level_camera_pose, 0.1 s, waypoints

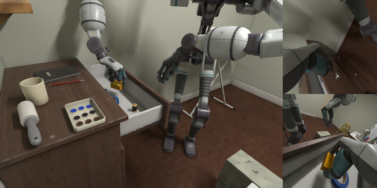R -124 466 893, 11 99 -6, 85 -13 -52, 43, tips 22 14 153, 22 100 154, 8 56 78. L 142 415 851, -41 81 -42, 41 -25 -88, 0, tips 22 -49 154, 30 -65 155, 6 -64 154. Camera 557, 2 52 86, 100 -4 0
R469617473511599494585487448043t500500500i500500500m500500500 L536604463459581458541475412000t500500500i500500500m500500500

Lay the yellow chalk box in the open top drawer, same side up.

R469616473511599494585487448028t500511499i501489499 L534610468446571455522460411000t500497498i500504499m500502499
